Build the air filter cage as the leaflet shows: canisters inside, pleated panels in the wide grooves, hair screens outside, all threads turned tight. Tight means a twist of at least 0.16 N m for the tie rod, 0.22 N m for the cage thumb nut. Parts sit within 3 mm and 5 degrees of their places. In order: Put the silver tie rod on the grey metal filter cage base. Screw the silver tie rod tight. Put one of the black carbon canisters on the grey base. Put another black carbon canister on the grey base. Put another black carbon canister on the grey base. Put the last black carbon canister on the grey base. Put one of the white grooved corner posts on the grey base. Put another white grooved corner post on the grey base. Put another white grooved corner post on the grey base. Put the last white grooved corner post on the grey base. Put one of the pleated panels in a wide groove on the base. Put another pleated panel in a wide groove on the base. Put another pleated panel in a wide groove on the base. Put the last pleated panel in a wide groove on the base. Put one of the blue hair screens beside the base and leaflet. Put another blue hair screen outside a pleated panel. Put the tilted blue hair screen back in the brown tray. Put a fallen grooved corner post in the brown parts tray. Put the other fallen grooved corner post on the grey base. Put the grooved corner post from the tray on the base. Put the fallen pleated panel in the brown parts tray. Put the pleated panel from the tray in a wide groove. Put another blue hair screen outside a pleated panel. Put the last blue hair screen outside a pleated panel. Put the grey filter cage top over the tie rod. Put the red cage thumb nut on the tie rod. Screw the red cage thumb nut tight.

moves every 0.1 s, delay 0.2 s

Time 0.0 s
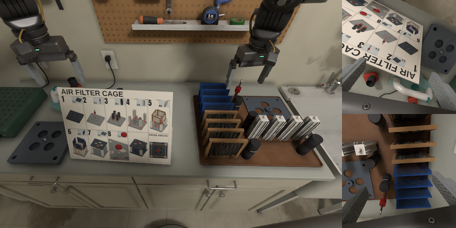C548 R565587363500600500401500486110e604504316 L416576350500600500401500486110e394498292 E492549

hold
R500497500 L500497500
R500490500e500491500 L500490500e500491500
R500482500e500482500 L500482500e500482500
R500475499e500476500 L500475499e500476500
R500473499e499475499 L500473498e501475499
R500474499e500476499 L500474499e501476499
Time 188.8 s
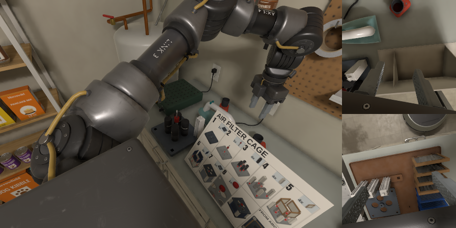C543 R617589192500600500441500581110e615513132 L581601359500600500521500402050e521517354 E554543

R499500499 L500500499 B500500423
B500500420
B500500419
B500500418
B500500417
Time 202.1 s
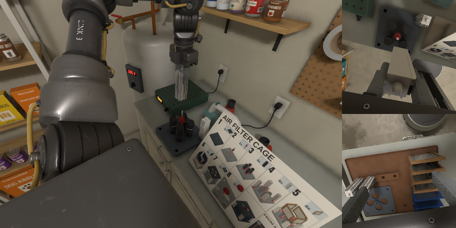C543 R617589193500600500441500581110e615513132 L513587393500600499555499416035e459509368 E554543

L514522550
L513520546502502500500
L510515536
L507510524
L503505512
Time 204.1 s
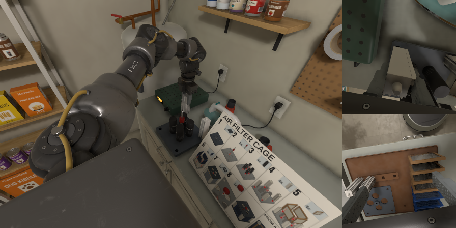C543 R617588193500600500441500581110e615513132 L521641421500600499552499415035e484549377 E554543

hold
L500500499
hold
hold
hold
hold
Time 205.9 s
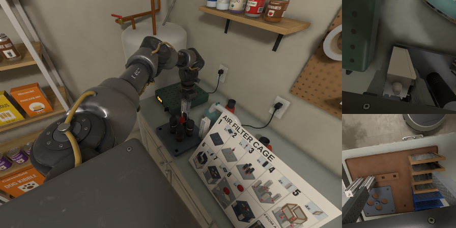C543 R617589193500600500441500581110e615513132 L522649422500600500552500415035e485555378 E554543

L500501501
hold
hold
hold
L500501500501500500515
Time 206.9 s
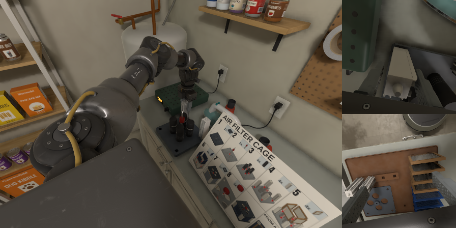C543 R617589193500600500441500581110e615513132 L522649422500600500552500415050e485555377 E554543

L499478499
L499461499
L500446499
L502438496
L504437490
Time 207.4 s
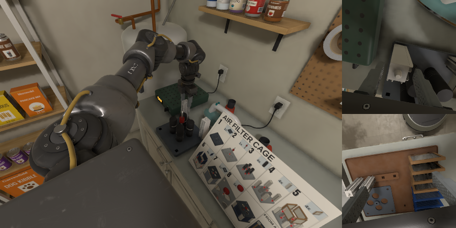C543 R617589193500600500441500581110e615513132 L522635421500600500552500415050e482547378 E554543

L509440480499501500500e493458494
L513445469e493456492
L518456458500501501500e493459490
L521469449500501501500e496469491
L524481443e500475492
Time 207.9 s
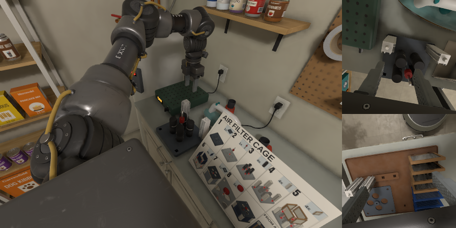C543 R617589193500600500441500581110e615513132 L527606410501600500551500414050e477526375 E554543

L525491441499501500500e505481493
L525497442499501500500e510487494
L524500444499501500500
L520500454499501500500
L514501467
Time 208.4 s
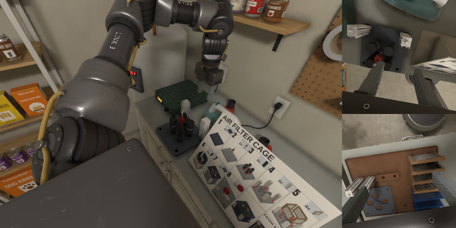C543 R617589193500600500441500581110e615513132 L539601381500600501549501413050e480518371 E554543

L508501482
hold
hold
hold
hold
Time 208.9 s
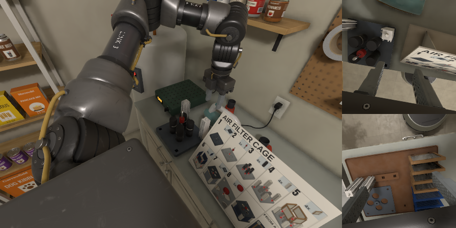C543 R617589193500600500441500581110e615513132 L543601372500600500549500413050e483517371 E554543

B500500499
B500500495
B500500488
B500500481
B500500475
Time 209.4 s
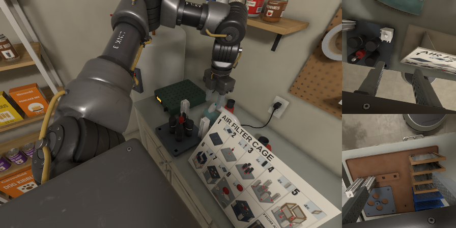C543 R617589193500600500441500581110e615513132 L543601372500600500549500413050e483517371 E554543

R500500498 L502499499 B500500468
B500500461
B500500456
L500500499 B500500450
L500500499 B500500445
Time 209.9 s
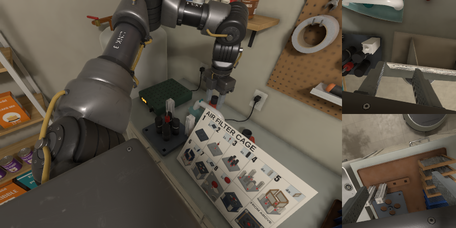C543 R617589192500600500441500581110e615513132 L543601372500600500549500413050e484517371 E554543

B500500440
R500500499 B500500436
B500500431
L501499499500501500500 B500500427
B500500424
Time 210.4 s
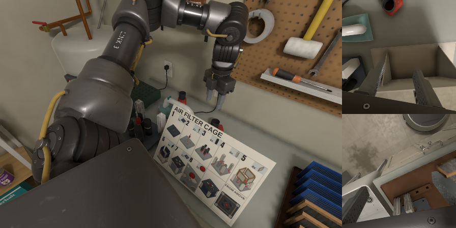C543 R617589192500600500441500581110e615513131 L543601372500600500549500413050e484517370 E554543

R499500499 B500500421
B500500419
B500500418
B500500416
B500500416
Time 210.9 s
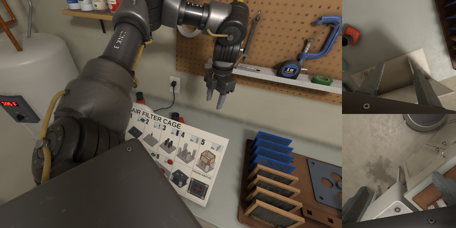C543 R617589192500600500441500581110e614514131 L543601372500600500548500412050e484517370 E554543

B500500416
B500500415
B500500417
B500500418
B500500421
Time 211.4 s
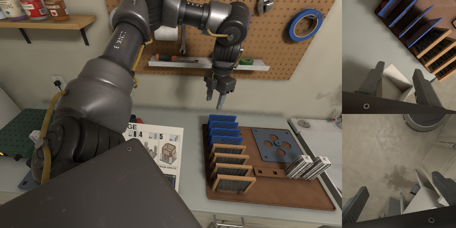C543 R617589192500600500441500581110e614514131 L543601372500600500548500412050e484517370 E554543

B500500423
B500500428
L499500500 B500500431
B500500436
B500500439
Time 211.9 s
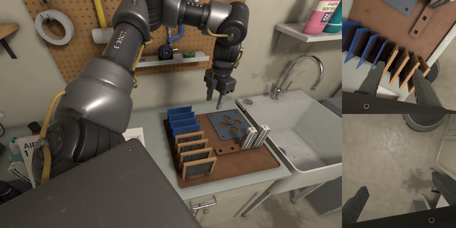C543 R617589192500600500441500581110e614514131 L543601372500600500548500412050e484517371 E554543

B500500445
L499500500 B500500450
R500500501 B500500456
L499500501 B500500463
B500500469
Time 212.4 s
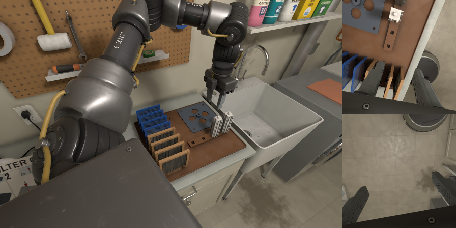C543 R617589192500600500441500581110e614514132 L543601372500600500548500412050e484517371 E554543

L499500501 B500500475
B500500481
R500499501 L499500500500499500500 B500500488
L498500501
hold
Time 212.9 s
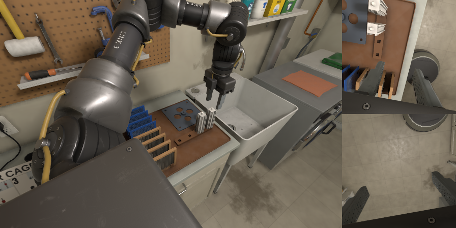C543 R617589192500600500441500581110e615513132 L543601372500600500549500413050e483517371 E554543

hold
L500500500
hold
hold
hold
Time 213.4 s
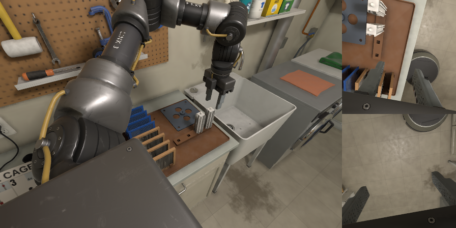C543 R617589193500600500441500581110e615513132 L543601372500600500549500413050e483517371 E554543

hold
hold
L495508510500499500500
L490517521
L484528534500498500500
L480536543500497500500
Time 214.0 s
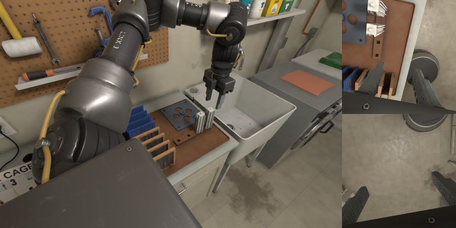C543 R617589193500600500441500581110e615513132 L542603375500600500550500413050e482520372 E554543

L478539547500497500500
L479537545501497500500
L484529535501497500500
L490519523
L495509511
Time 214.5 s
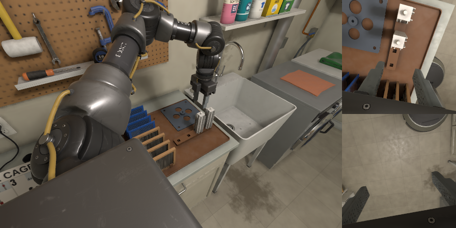C543 R617589192500600500441500581110e615513131 L532621396499600499554500416050e478531376 E554543

hold
L499500500
hold
hold
L506508498
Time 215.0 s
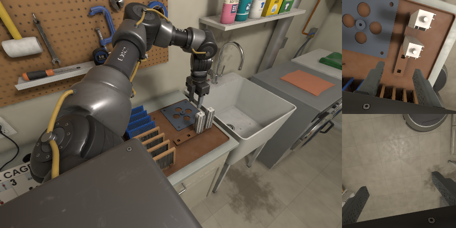C543 R617589193500600500441500581110e615513132 L530624400500600500554500416050e478533377 E554543

L512518495500502500500
L519531492500503500500e515524502
L522539491
L516543494500501499500
L509540497
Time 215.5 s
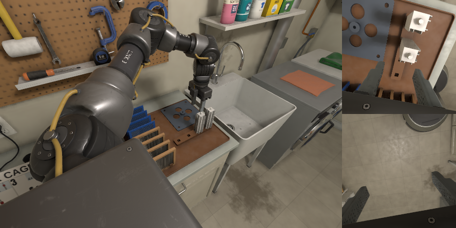C543 R617589193500600500441500581110e615513132 L535633398500600500552500415050e485541377 E554543

L502531499
L500520499
L499510499
hold
hold
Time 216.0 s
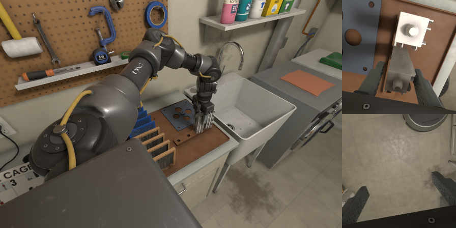C543 R617589193500600500441500581110e615513132 L539649397500600500552500414050e489550377 E554543

L500500500500500500473
hold
hold
hold
hold
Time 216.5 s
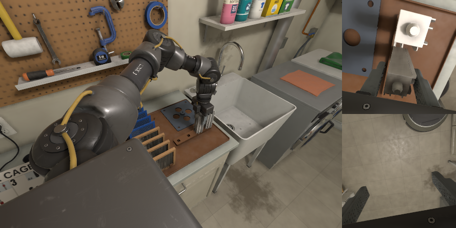C543 R617589193500600500441500581110e615513132 L539650397501600500552500414036e488550377 E554543

hold
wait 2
L500487500
L500473500
L500455500
L500444499
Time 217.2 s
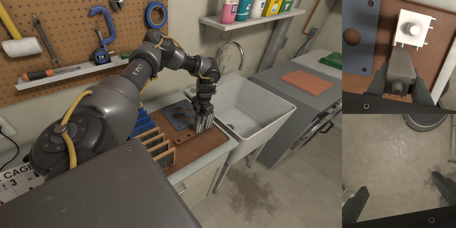C543 R617589192500600500441500581110e615513132 L539647397501600500552500414035e487547377 E554543

L500435499
L500435500e496460493
L500438500500499501500
L500442500500496501500e501461489
L500449499500486501500e502464488
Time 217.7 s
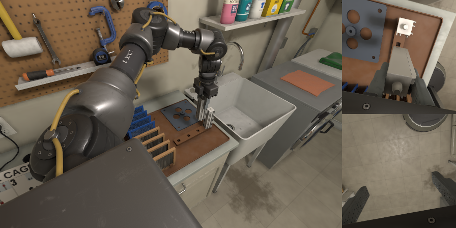C543 R617589193500600500441500581110e615513132 L539617397501600500552500414035e483529375 E554543

L500454500500476500500e503467488
L498458500500469500500e502471488
L496459500500465500500e501473488
L490461500500464501500e496474488
L484464501499464500500e491474489
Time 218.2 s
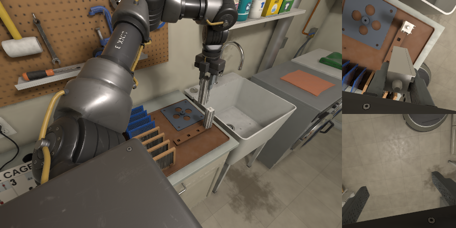C543 R617589193500600500441500581110e615513132 L538593397501600500579500438035e483513369 E554543

L475470501499464500500e482478491
L469477502500464500500e475482493
L469486502500464501500e474490497
L473493502500465501500e477497500
L480498501500472501500e483499500
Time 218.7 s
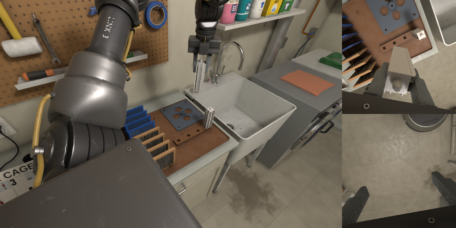C543 R617589193500600500441500581110e615513132 L527577397500600500600500498035e473503365 E554543

L487499501500479500500e488497498
L494499500500489500500e494496498
hold
hold
hold
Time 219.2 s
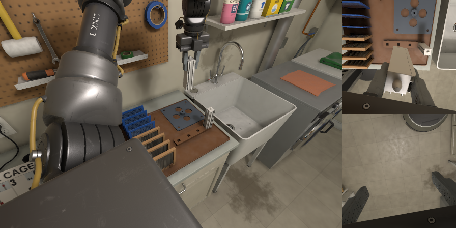C543 R617589193500600500441500581110e615513132 L520576398500600500594500535035e468502364 E554543

hold
B500500501
B500500505
B500500512
B500500518
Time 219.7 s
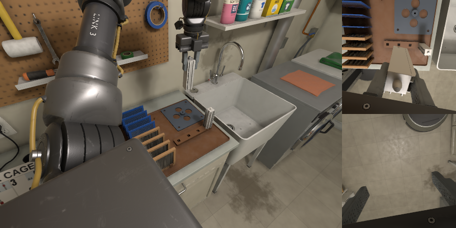C543 R617589193500600500441500581110e615513132 L520576398500600500594500535035e468502365 E554543

B500500524
L498500501 B500500530
B500500536
R500500501 B500500540
L499500500 B500500545
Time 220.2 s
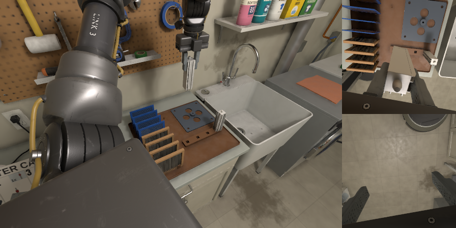C543 R617589193500600500441500581110e615513132 L519576398500600500594500535035e468502365 E554543

B500500551
L499500500500499500500 B500500556
R499499501 B500500560
B500500564
B500500569
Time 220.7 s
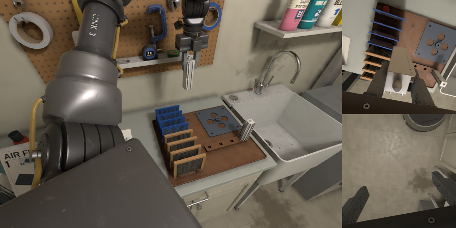C543 R617589193500600500441500581110e615513132 L519576398500600500593500536035e467502365 E554543

L499499500 B500500572
B500500575
B500500577
L499500500 B500500578
B500500581
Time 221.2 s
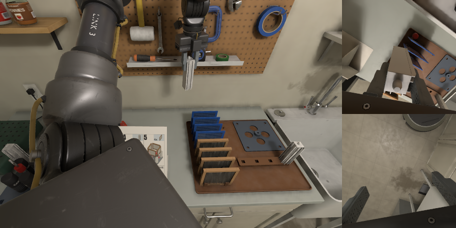C543 R617589193500600500441500581110e615513132 L519576398500600500593500536035e467502365 E554543

R500500500 B500500584
B500500585
B500500584
B500500585
L499499499 B500500586
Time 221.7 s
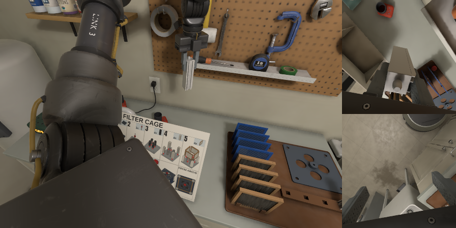C543 R617589193500600500441500581110e615513132 L519577398500600500593500536035e467502364 E554543

B500500584
B500500583
B500500582
B500500579
B500500577
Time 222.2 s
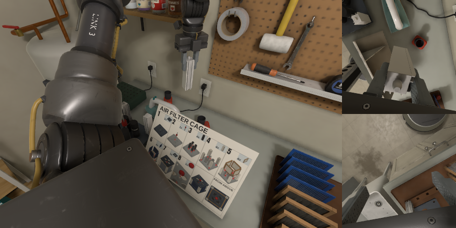C543 R617589193500600500441500581110e615513132 L519576398500600500593500536035e467502364 E554543

B500500575
B500500572
B500500569
B500500563
L501499499 B500500558
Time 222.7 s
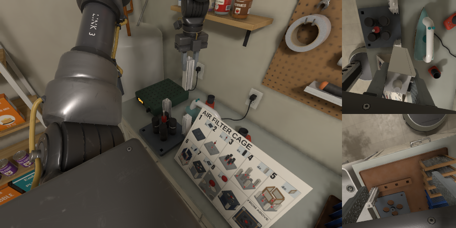C543 R617589193500600500441500581110e615513132 L519576398500600500593500536035e467502364 E554543

R500500498 B500500554
B500500550
B500500545
B500500540
L500500500 B500500535
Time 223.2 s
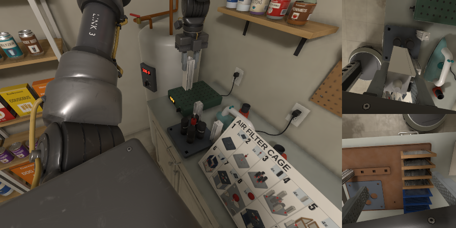C543 R617589193500600500441500581110e615513132 L519576398500600500593500536035e467502365 E554543

B500500528
R500500499 L501500499 B500500523
B500500517
R500500498 L502499499500501500500 B500500511
hold
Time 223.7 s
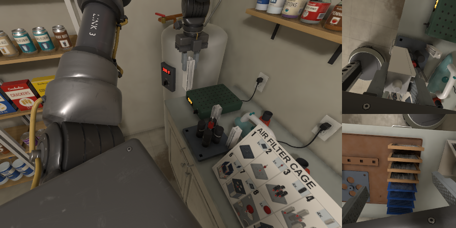C543 R617589193500600500441500581110e615513132 L519577398500600500593500536035e468502364 E554543

hold
hold
L502510499
L505523499500501500500
L508539498500502500500
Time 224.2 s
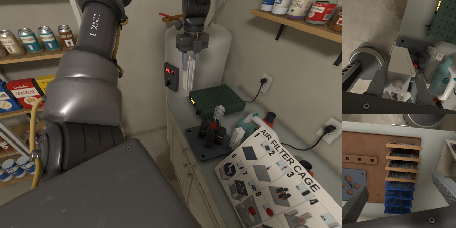C543 R617589193500600500441500581110e615513132 L520578398500600500594500535035e468503365 E554543

L510550498500502500500
L512557497500502499500
L513559497500502499500e508536516
R500500500 L511558497e508540516
L508559498500501500500e508542514
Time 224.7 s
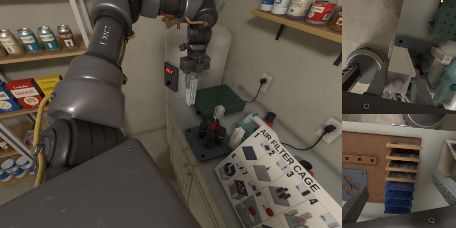C543 R617589193500600500441500581110e615513132 L525603396500600500595500532035e471517372 E554543

L504560499e505543512
L501560500e502546511
L500556500e503541508
L499549500
L500535500
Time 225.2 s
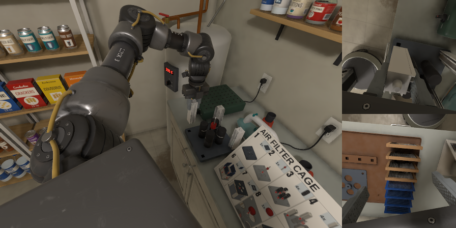C543 R617589193500600500441500581110e615513132 L528633396499600500595501531035e475539378 E554543

L500522500
L500510499e499509501
Le497506501
L499500500
L500500500
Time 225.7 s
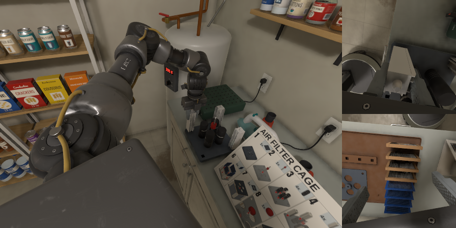C543 R617589193500600500441500581110e615513132 L527644396500600500595500531035e476546379 E554543

hold
hold
L500500501
L500501501
L500503501
L500504500
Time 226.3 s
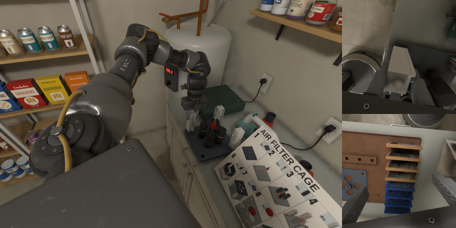C543 R617589193500600500441500581110e615513132 L527644396500600500595500531035e476547379 E554543

L500505500
L500505500
R500500500 L499505500
L499505500
L499505500
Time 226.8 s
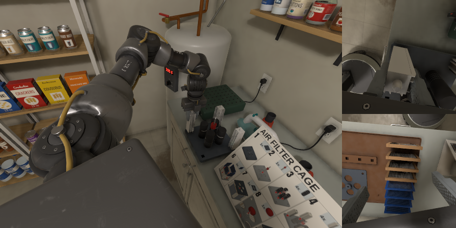C543 R617589193500600500441500581110e615513132 L528647396500600500595500531035e477548379 E554543

L500504501
hold
L500500500
hold
hold
